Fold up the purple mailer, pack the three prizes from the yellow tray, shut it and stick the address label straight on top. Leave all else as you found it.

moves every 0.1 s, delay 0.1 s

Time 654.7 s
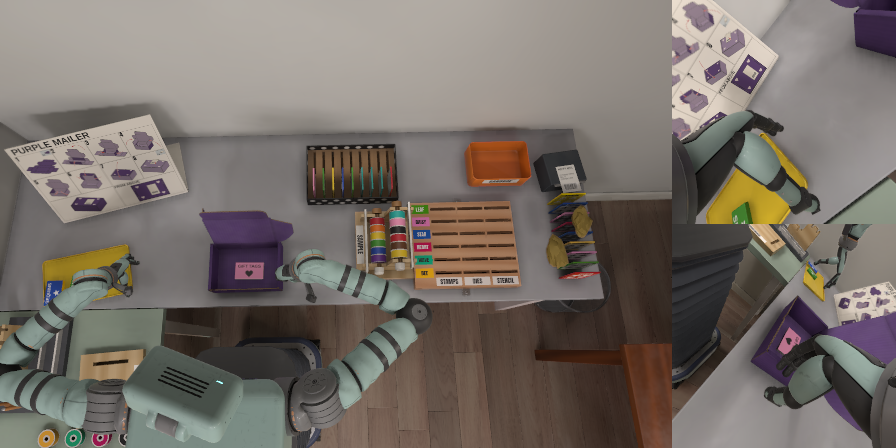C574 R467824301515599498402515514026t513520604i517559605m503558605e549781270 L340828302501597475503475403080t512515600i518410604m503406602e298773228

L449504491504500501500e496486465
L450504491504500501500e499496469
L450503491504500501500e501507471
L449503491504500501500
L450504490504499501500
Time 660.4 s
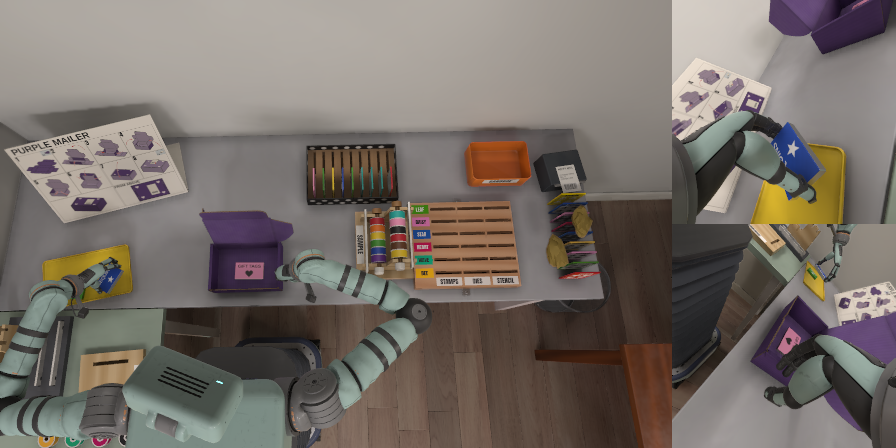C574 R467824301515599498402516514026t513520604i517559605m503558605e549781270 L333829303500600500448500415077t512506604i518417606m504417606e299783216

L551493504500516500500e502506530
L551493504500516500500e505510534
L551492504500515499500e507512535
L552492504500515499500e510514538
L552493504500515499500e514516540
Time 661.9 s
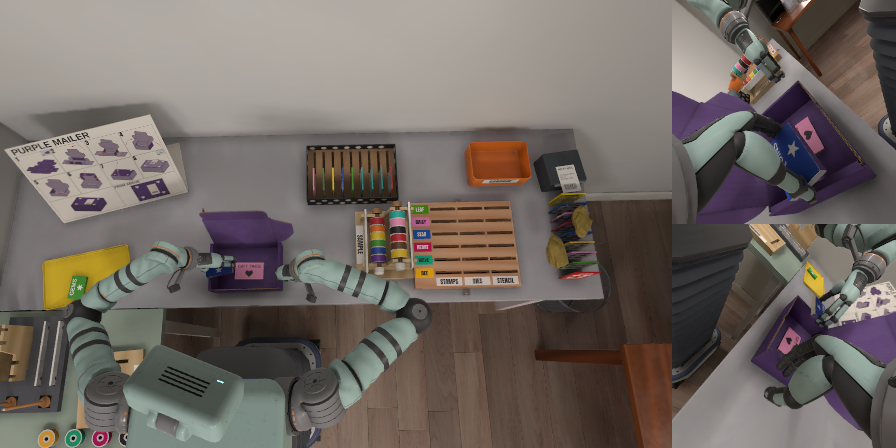C574 R467824301515599498402516514026t513520604i517559605m503558605e549781270 L420824310500600499401500488076t513507604i518418605m504417606e335800276

L534524501501510500500
L518536500501505499500e523526493
L505543499
L499533499500500499500
L498517499t500493502i500506501m499502500
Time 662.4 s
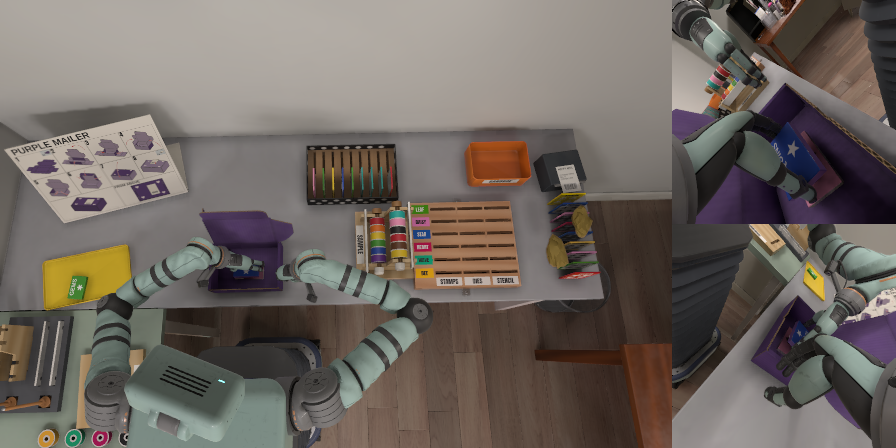C574 R467824301515599498402515514026t513520604i517559605m503558605e549781270 L430841311500600500400500498076t513507604i518418605m504417606e346810274

L498506499t500498501i500502500m500501500
Lt500501500i500499500m500499500
Li500498500m500498500
Lt500501500i500498500m500497500
Lt500501500i500498500
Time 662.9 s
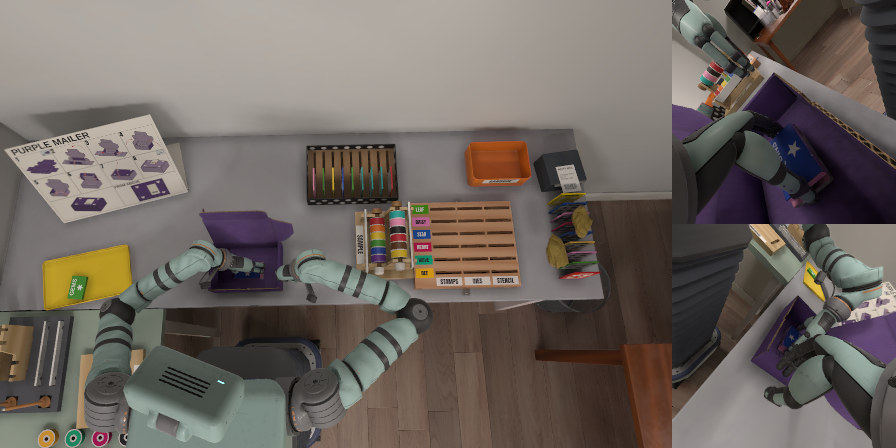C574 R467824301515599498402515514026t513520604i517559605m503558605e549781270 L429844311500600500400500498080t513509604i518416605m503416605e346811273

Lt500505498i500494498m500493499
Li500494498m500492499
Lt500503498m500493498
Lt500501499m500497499
hold
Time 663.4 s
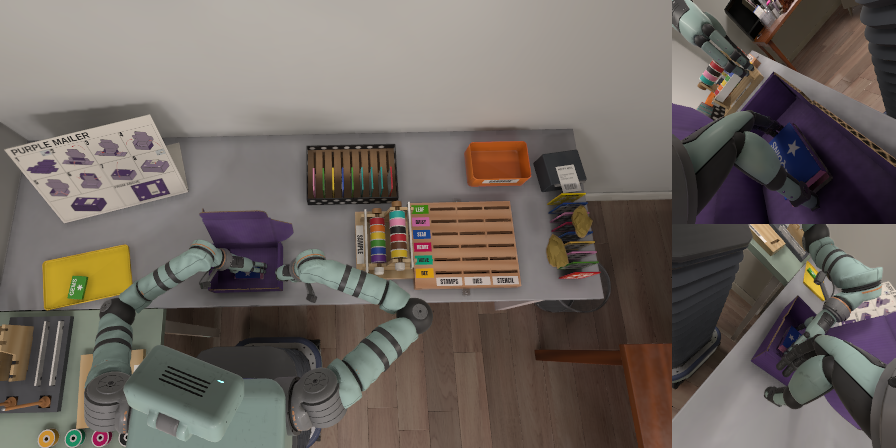C574 R467824301515599498402515514026t513520604i517559605m503558605e549781270 L429844311500600500400500498080t513513602i518409603m503407604e346811273

Lt501500500
Lt500501500
Lt501500500
Lt499500500
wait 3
L499498499
hold
hold
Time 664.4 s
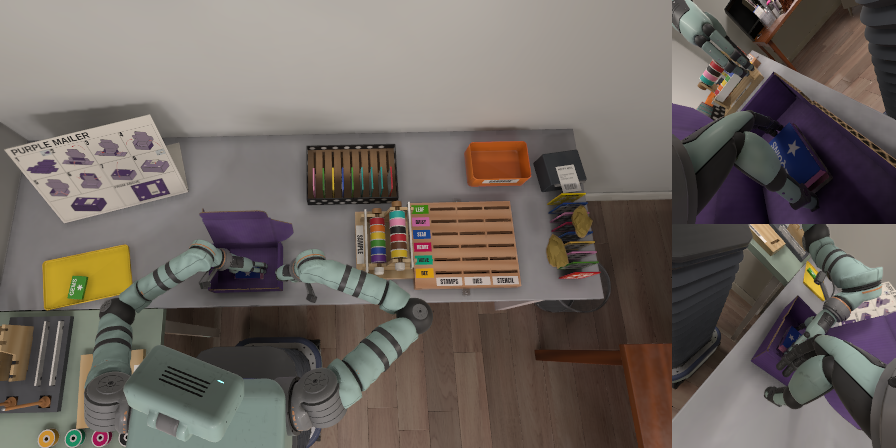C574 R467824301515599498402515514026t513520604i517559605m503558605e549781270 L429844311500600500400500498080t512513602i518409603m503407604e346811273

L500476499
L498454499t501498501i500503501m500503501
L487453498t500493502i500508502m500509501
L475461497t500489502i500511502m500512501e479479504
L461477496500501500500m500510501e470487491
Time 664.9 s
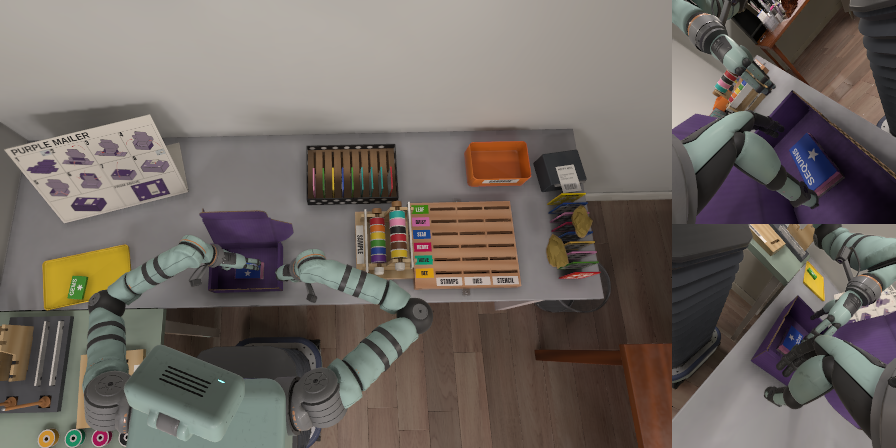C574 R467824301515599498402515514026t513520604i517559605m503558605e549781270 L422824310500600500400500498075t512505604i518418605m503417605e339801278

L450492495t500493501i500506500e463492480
L445498495499501500500t500493500i500505500m500505500e462493474
L445500495i500504500m500505500e464492471
L446501494500501500500t500494501m500501500e467491470
L446501494500502501500t500499500m500502500e470490469
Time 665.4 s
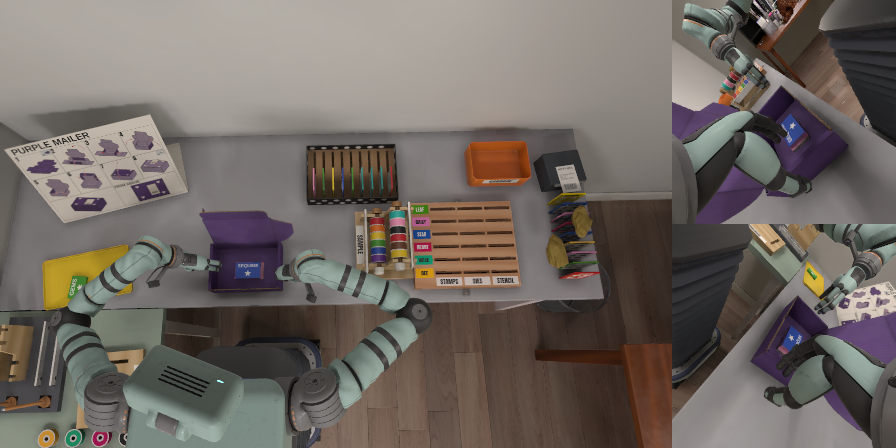C574 R467824301515599498402515514026t513520604i517559605m503558605e549781270 L395824308501600501400501500061t513497604i518424605m503423605e319796263

L446503494i500501500
L446504495
L446505494499501500500
L446506494
L446506494500501501500
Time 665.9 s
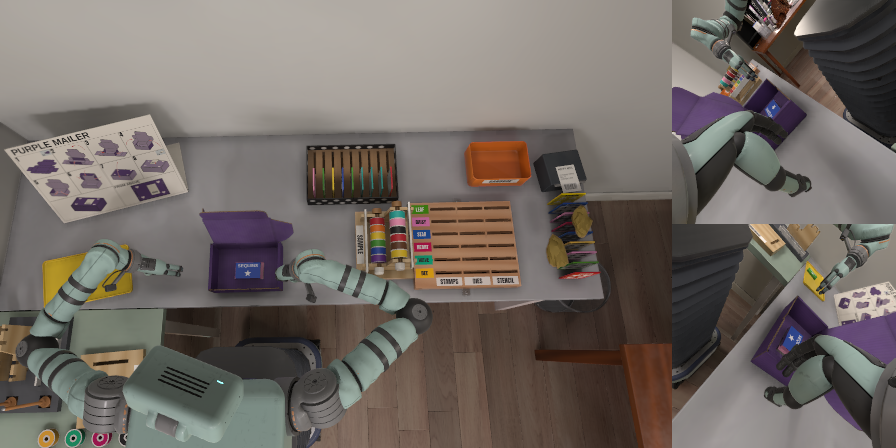C574 R467824301515599498402515514026t513520604i517559605m503558605e549781270 L366826305501600500400501502060t513497604i518424605m503424605e306790246

L446505494500501501500e489492476
L446505493500501501500
L446506493500501501500
L446506494
L446505494500501501500
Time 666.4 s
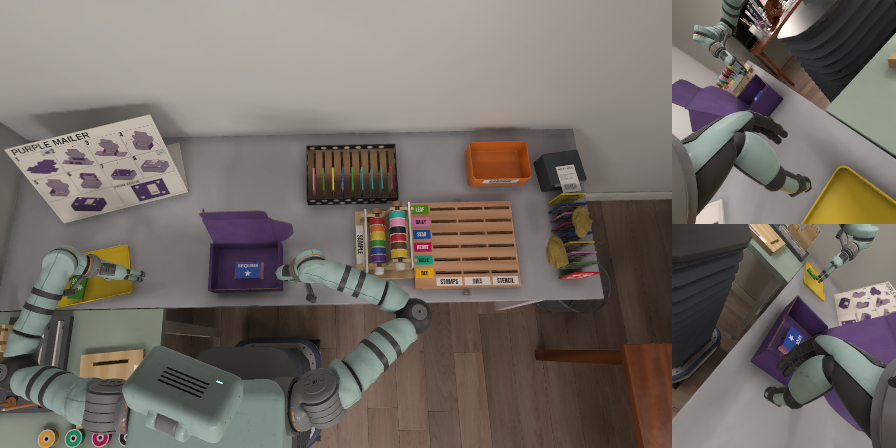C574 R467824301515599498402515514026t513520604i517559605m503558605e549781270 L336829302501600500400501503060t513497604i518425605m503424605e301784234

L446505493
L446506493500501501500
L447506493
L447505493499501501500
L446505493499502501500
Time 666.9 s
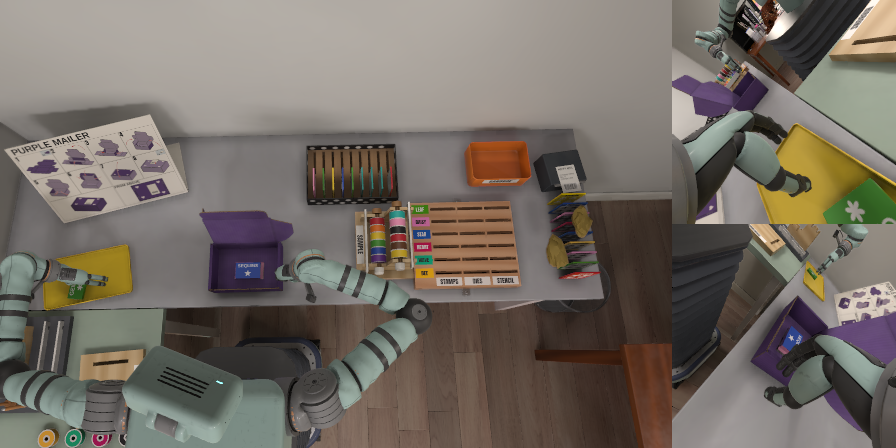C574 R467824301515599498402515514026t513520604i517559605m503558605e549781270 L307833299501600500400501505060t513497604i518425605m503424605e300781233

L451504494
L470502495
hold
hold
L501499498
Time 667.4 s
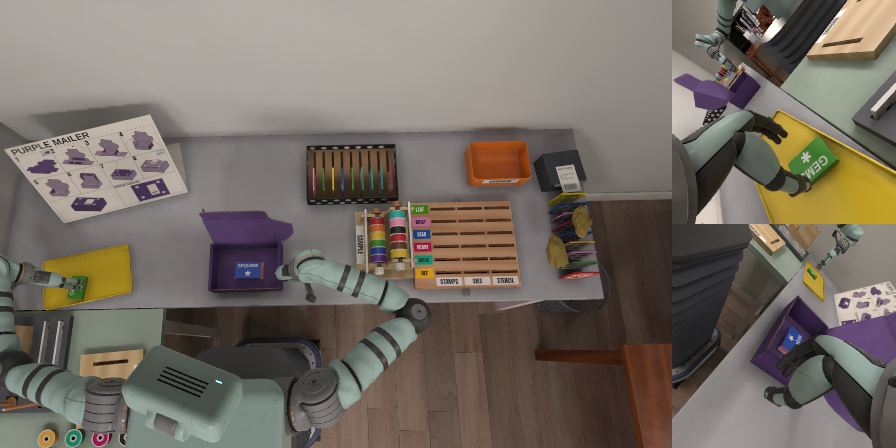C574 R467824301515599498402516514026t513520604i517559605m503558605e549781270 L293834298501600500400501507060t513497604i518425605m503424605e301781238

hold
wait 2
L501499499
hold
hold
L501513499
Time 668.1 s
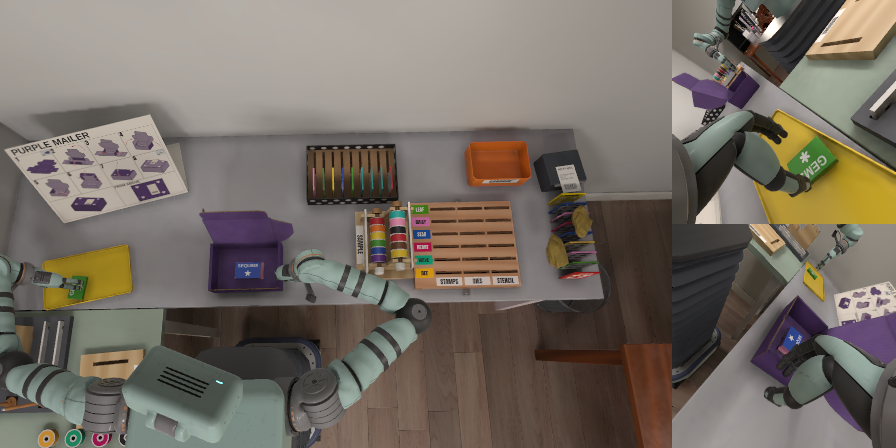C574 R467824301515599498402516514026t513520604i517559605m503558605e549781270 L293834297500600500400500507060t513497604i518425605m503424605e301781238

L501528498
L500528498
L500520499
L501509499
L502501499
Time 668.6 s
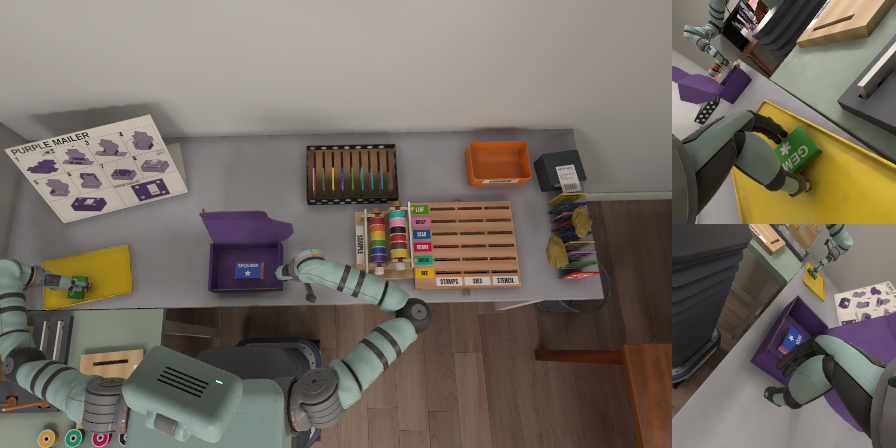C574 R467824301515599498402516514026t513520604i517559605m503558605e549781270 L293847297501600500400501507060t513497604i518425605m503424605e304789240

Lt500496500i500503500m500503500
Lt500490500i500509500m500508500
Lt500487500i500512500m500512500
Lt500496500i500502500m500501500
Lt500492500i500504500m500501500
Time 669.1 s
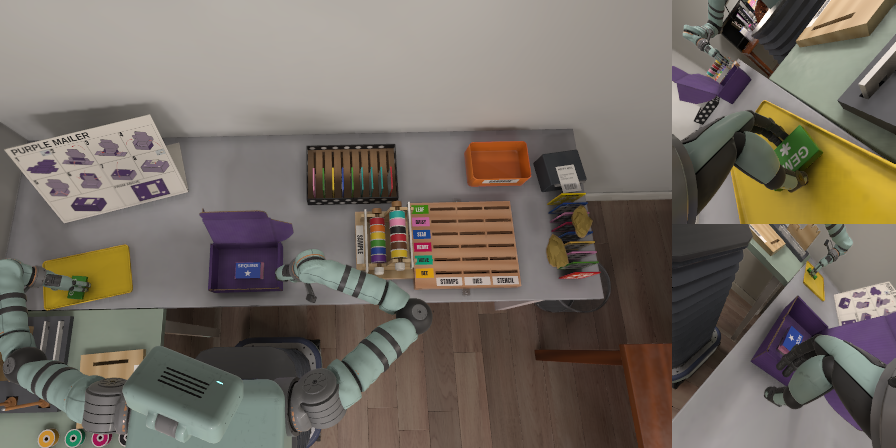C574 R467824301515599498402515514026t513520604i517559605m503558605e549781270 L293847297500600500400500507044t513490604i518432605m503433605e304789240

Lt501489499i500506500m500501500
Lm500504500
Lt501489499i500508499m500504500
L500499499i499509499m500505499
L500493499
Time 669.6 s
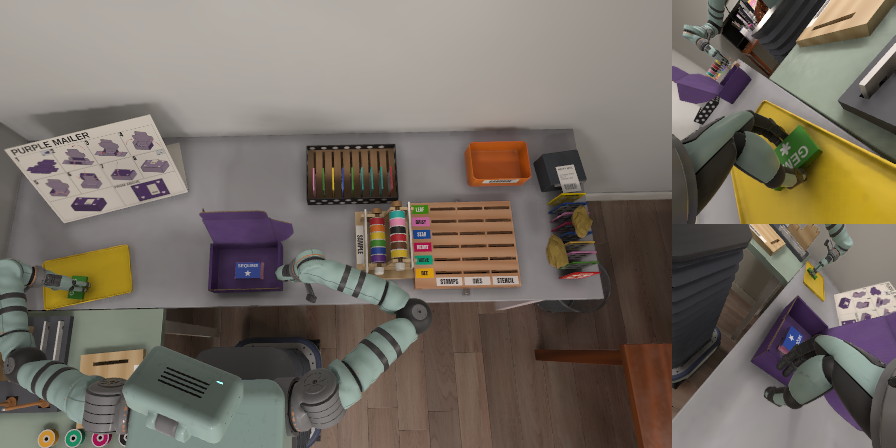C574 R467824301515599498402515514026t513520604i517559605m503558605e549781270 L293847297500600500400500507042t513488604i518433605m503432605e304789240

L500484499t500489499
L501472499
L502464498
L502475498
L501490499
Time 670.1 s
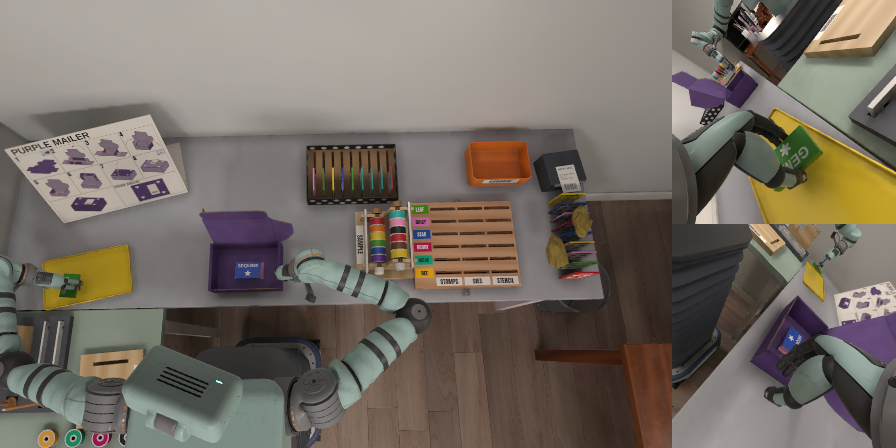C574 R467824301515599498402515514026t513520604i517559605m503558605e549781270 L293834297500600500400500507042t512488605i517433605m503433605e301781237

hold
hold
L523496501
L545493503501499500500
L552491504
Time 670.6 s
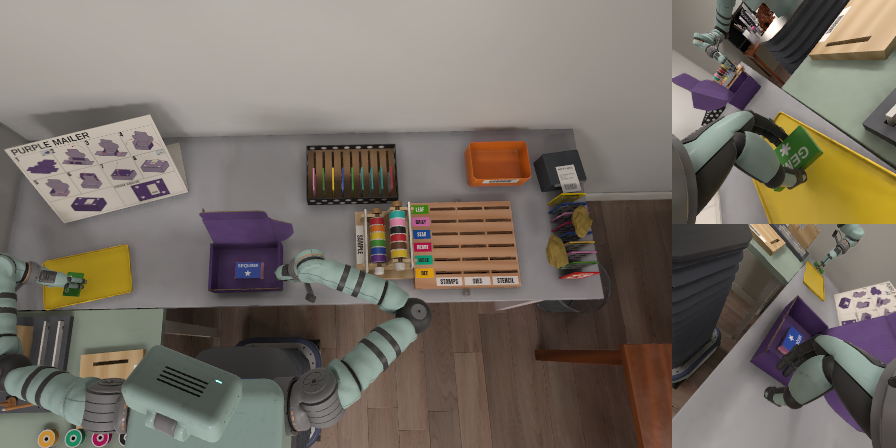C574 R466824301515599498402516514026t513520604i517559605m503558605e549781270 L302833298500600500400500506042t512488605i517433605m503433605e300781234

L552491505500499500500
L552492505
L552492505500499499500
L552492504
L552492504500499499500
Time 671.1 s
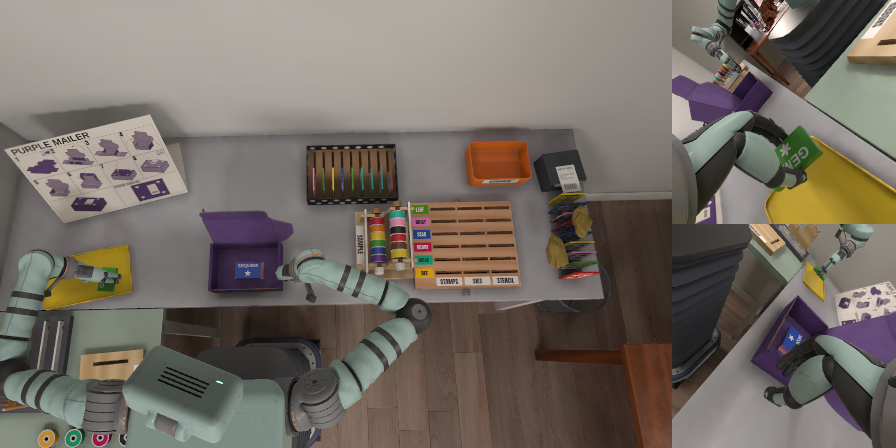C574 R467824301515599498402516514026t513520604i517559605m503558605e549781270 L333829302499600500400499505042t512488605i517433605m503433605e300782234

L552492504500498499500
L553492505e508514516
L552492505501499499500
L552492505
L552492505500499499500
